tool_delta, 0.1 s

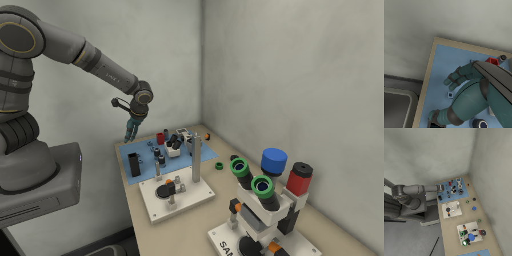R -257 353 631, -35 86 -37, -10 36 93, 49, tips 12 9 104, 18 70 105, 4 70 105. Base. Camera 1284, 0 44 90, 100 1 0

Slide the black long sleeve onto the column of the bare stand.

R488488509495510478499t500500500i500500500m500500500 B500500500
